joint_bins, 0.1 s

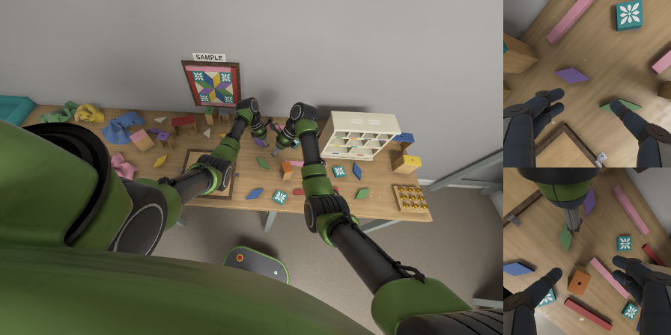R joints -24 34 68 29 -111 49, 618 72 206, 29 12 -95, 90 -37 23, 73, tips 0 -45 146, 12 44 147, -12 44 147. L joints 3 32 57 31 -98 50, 684 193 127, 29 1 -96, -54 -82 -17, 66, tips 0 42 146, 12 -41 147, -12 -41 147. Torso joints 791. Base. Head 20 61. Camera 97 24 938, 45 17 -88, 35 -94 0

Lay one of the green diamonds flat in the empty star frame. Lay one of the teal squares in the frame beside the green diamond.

130 123 129 137 131 156 112 128 136 126 128 122 127 128 122 127 128 121 134 136 143 156 120 128 121 127 128 135 127 128 135 127 128 128 128 128 128 128
